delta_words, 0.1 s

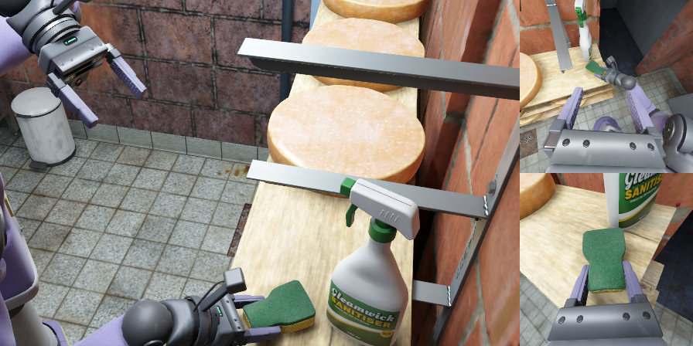R 5 678 433, 83 43 35, 39 0 -92, 46. L -179 374 540, 66 57 -49, -59 0 -81, 68. Camera 1961, 0 67 74, 100 0 0

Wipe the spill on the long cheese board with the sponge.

R right 11 down 2 away 11 tipaway 0 close 3 L right 3 down 1 near 3 tipaway 0
